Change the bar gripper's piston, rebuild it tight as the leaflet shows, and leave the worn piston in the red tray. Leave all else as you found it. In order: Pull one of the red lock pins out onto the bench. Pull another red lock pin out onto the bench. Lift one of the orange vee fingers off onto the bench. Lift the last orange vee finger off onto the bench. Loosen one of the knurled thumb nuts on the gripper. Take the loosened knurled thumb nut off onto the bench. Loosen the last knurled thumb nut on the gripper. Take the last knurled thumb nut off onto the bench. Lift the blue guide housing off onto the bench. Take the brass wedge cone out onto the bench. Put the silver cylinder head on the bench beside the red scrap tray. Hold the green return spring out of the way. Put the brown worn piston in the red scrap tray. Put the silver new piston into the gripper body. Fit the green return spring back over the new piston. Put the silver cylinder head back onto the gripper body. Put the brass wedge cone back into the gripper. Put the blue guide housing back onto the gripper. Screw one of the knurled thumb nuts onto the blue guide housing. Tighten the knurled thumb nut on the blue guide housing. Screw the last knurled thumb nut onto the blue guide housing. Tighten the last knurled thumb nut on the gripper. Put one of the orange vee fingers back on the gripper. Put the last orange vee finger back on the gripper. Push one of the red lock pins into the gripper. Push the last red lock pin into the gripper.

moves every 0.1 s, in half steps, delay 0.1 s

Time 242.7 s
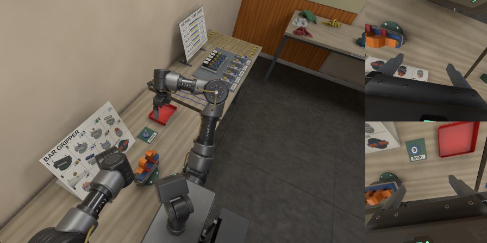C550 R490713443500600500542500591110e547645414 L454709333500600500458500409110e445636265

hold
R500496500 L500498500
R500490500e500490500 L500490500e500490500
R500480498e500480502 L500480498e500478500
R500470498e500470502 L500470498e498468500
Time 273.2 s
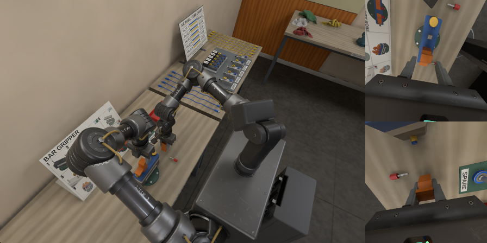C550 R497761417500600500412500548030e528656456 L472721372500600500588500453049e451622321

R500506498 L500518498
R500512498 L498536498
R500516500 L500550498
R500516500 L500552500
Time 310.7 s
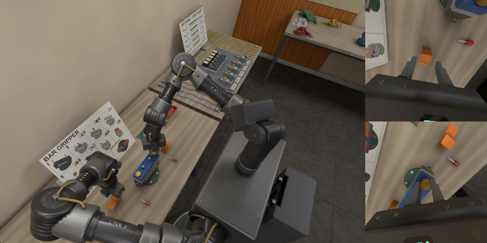C550 R483740392500600500596500529025e512629430 L442750340500600500588500452048e430647290

R500494502500452500500 L500500498
R500496500500480500500
L500500500
hold
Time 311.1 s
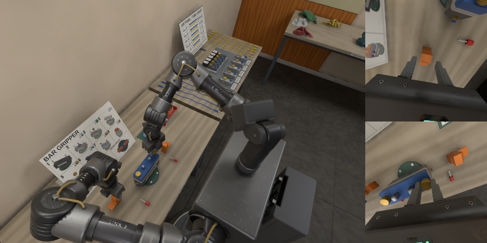C550 R483739393500600500567500575025e512627429 L442750340500600500588500452048e430647290

hold
R502484498 L509486507500506500500
R508472497 L519474517500520500497
R530478496500508500500 L532462528500550500500
R558498494500516500500 L543458537500578500500e521456545
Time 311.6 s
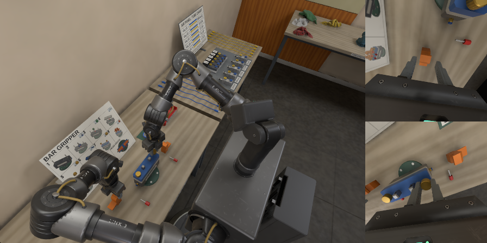C550 R484736392500600500567500575025e513625429 L444747342500600500584500446048e431645292

R584524492500528500500 L549460543500592500496e525454550
R600548489500540500500e494550526 L549462545500594500492e527460550
R601568487500548498500e484578523 L551464547500596500500e530462552
R593578486500548498500e475590512 L551468547500594500500e534464554
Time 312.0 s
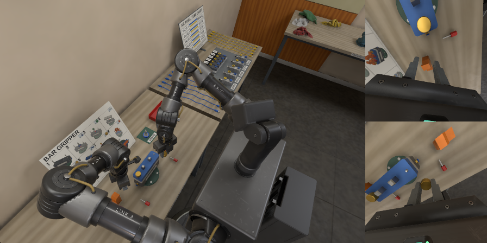C550 R500741391500600500580500560025e514629433 L454739350500600500537500407037e436636301

R579586489500542500500e479612513 L551476545500586500500
R560582492500534500500e489622519 L547482543500572500500
R538568495500520500500e497608516 L536496532500544500500
R516546499502508500500e503570510 L521508521500516500500e507502516
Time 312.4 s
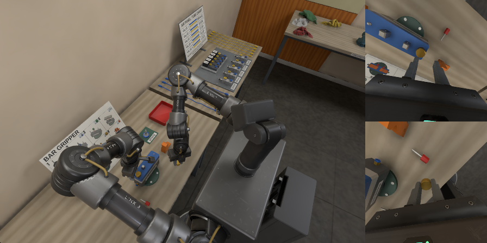C550 R517758388500600499595500532025e510652437 L464733360500600500474500403037e443630313

R506526500e502538504 L509512509e503510512
R500514498500500500500e500514502 L502508502
Re500502502 L500506498
L500502498
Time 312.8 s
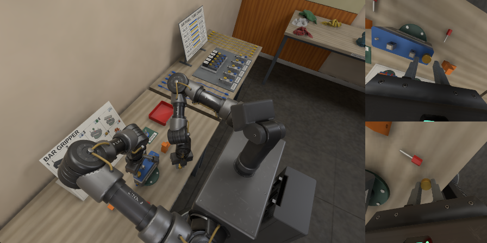C550 R519765388500600500596500529025e511662439 L467735363500600500467500406037e444631316

hold
hold
L500500500
hold
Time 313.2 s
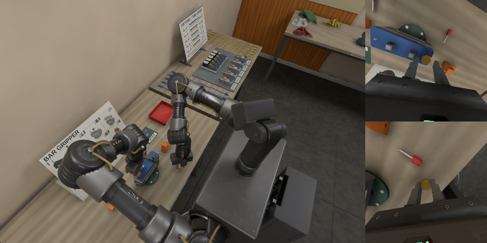C550 R519766388500600500596500529025e511662439 L467735363500600500467500406037e444631317

R500498498
hold
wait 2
R500514498 L500516498
R500528498 L500532498
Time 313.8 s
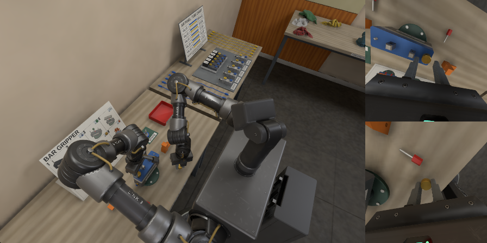C550 R519766388500600500596500529025e511662438 L467735363500600500467500406037e444631317

R500526500 L500530500
R500514500e506524506 L500518502
Re506518506 L502508500
hold
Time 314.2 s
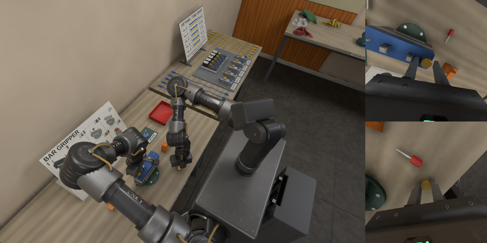C550 R519770388500600500596500529025e511668439 L467741363500600500467500406037e443636318

R500500500 L500498498
R498500500500500500511 L498500498500500500463
hold
R500500500
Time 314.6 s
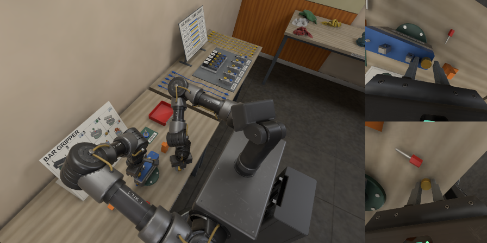C550 R519771388500600500596500529025e512669439 L467741363500600500467500406037e443636318

hold
L502500500
hold
hold
hold
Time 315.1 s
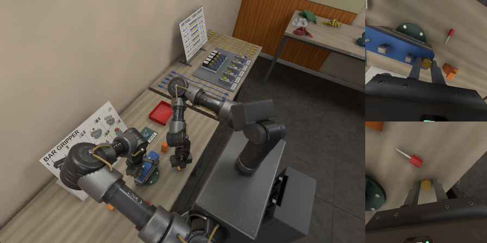C550 R519771388500600500596500529036e512669439 L467741363500600500467500406025e443636318

R502488500 L502500500500450500500
R502476500 L502500500500400498500
R500474500 L502500500500380498500
R500478500 L502500500500378500500e492518495
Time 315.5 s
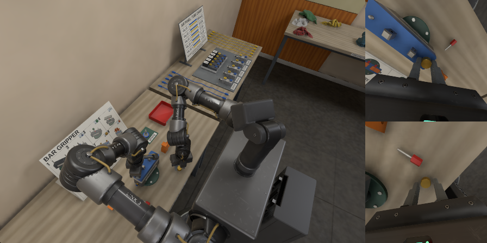C550 R519768388500600500596500529036e512666439 L467741363500600500502500400025e442638317

R502486500 L502500502500380500500
R500490500 L502500502500378500500
L502500500500378500500
L502500502500378500500e494516496
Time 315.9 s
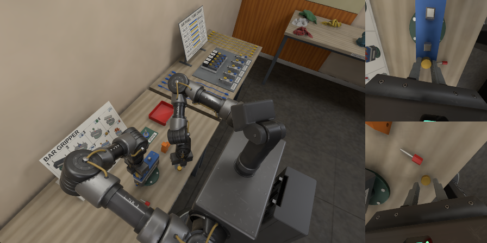C550 R519765388500600500596500529036e511663439 L467741362500600500585500448025e441642316

R502500500 L502500502500378500500
L500500502502380500500
L500500502502378500500
L500500502500378500500e500498500
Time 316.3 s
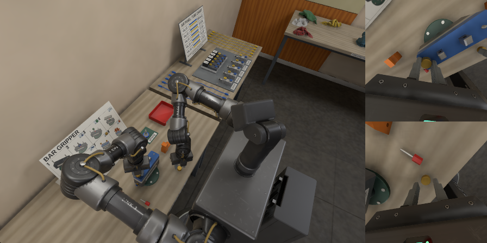C550 R519765388500600500596500529036e511663439 L467741362500600500594500535025e439646315

L500500502500378500500e502490502
L500500502500378500500
L500500500500378500500e502496502
L500500500500380500500e504490504
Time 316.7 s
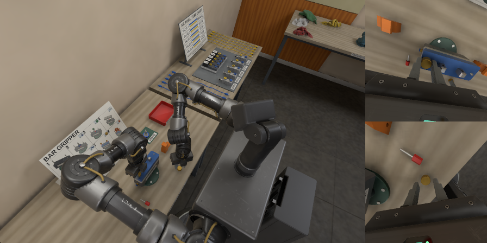C550 R519765388500600500596500529036e511663439 L467741363500600500531500595025e439647315

L500500500500378500500
L500500500500380500500e500502500
L500500500500380500500e502492502
L500500500500378500500
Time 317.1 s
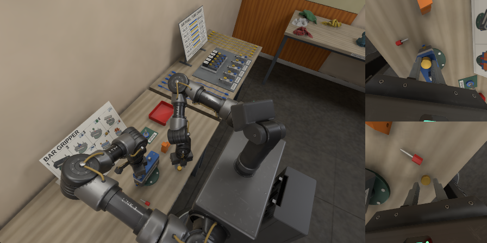C550 R519765388500600500596500529036e511663439 L467741363500600500446500584025e439647315

L500500500500378500500e496510496
L500500500500378500500e502494502
L500500500500380500500
L500500500500384500500e498506498
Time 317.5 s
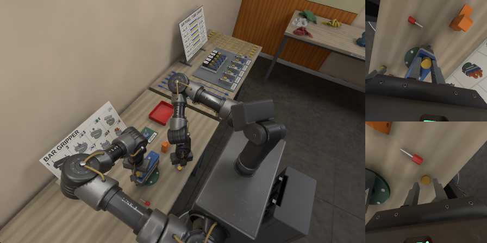C550 R519765388500600500596500529036e511663439 L467741363500600500402500521025e439646315

L500500500500416500500
L500500500500454500510
L500500500500486500500
L500500500500514500500
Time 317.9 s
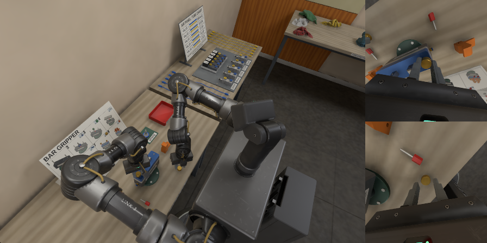C550 R519765388500600500596500529036e511663439 L467741363500600500409500458025e439648315

L500500500500560500500
L502500500500600500500e502482500
L502500500500616500500
L500498500500620500500
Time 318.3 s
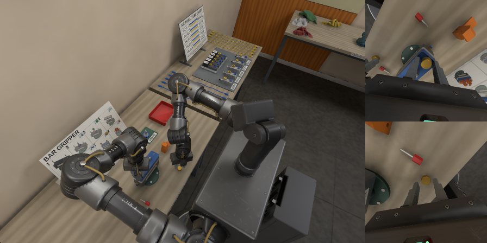C550 R519765388500600500596500529036e511663439 L467741363500600500400500509035e439646315

L500498500500620500500e506478504
L500500498500620500500
L500500500500620500500
L500500500500622500500e508478505
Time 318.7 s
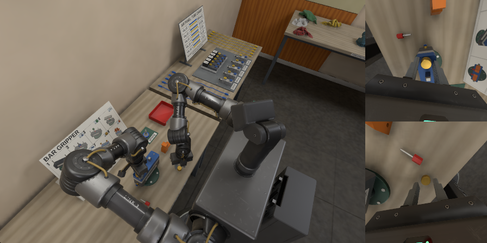C550 R519765388500600500596500529036e511663439 L467741362500600500444500583035e441642316

L500498500502620500500
L500500500500620500500
L500500500500620500500e511478507
L500500500500620500500
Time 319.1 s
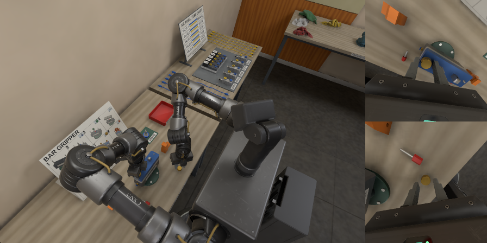C550 R519765388500600500596500529036e511663439 L467741363500600500530500595035e442638317

L500500500500620500500
L500498500500622500500e513478507
L500498500502620500500
L500500498502620500500
